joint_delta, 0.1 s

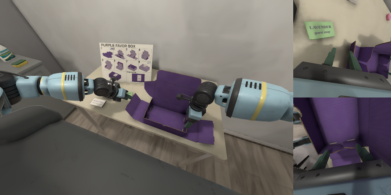R joints 115 24 -112 96 90 -69 -19, 484 -98 85, 0 1 -100, 100 2 0, 83. L joints 98 67 -103 110 66 -32 59, 515 281 69, 47 -38 -80, -2 -91 42, 39. Torso joints 443. Base. Head 20 50. Camera 163 27 572, 61 22 -76, 34 -94 0

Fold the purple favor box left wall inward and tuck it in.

R490499492497492509502501 L525499514527516472515527 T499 B500500500
